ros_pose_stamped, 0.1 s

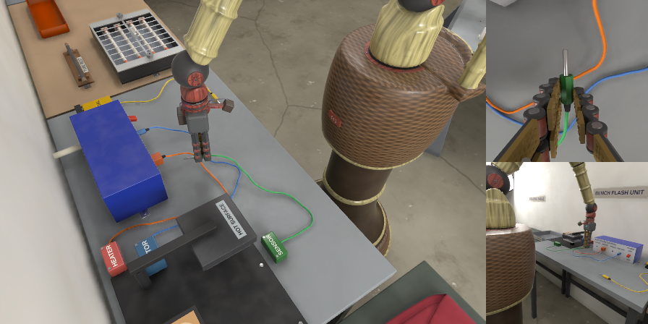R 630 -30 82, 0 0 -100, -26 -96 0, 15. Base. Camera 787 594 802, -26 -58 -77, -91 42 -1
pose: {position: {x: 0.6304, y: -0.0300, z: 0.0824}, orientation: {x: 0.991, y: -0.133, z: 0.002, w: 0.001}}
gripper: {position: 0.0145}
base: {forward: 0.0000, left: 0.0000, turn_left: 0.000}

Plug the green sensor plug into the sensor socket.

pose: {position: {x: 0.6650, y: -0.0274, z: 0.0785}, orientation: {x: 0.999, y: -0.046, z: 0.006, w: 0.002}}
gripper: {position: 0.0072}
base: {forward: 0.0001, left: 0.0000, turn_left: 0.000}
